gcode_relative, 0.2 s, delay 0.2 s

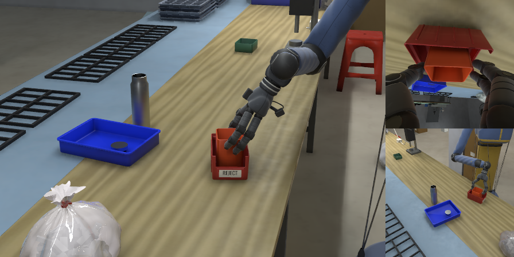R 753 -190 104, 49 -26 -83, 49 87 2, 102, tips 0 -64 176, 15 61 178, -15 61 178. Camera 1594 1096 770, -44 -81 -38, -88 48 -1

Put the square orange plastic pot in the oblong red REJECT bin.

G91 G1 X0.1 Y-0.3 Z21.5 A0.0 B0.0 C0.0 S102.1
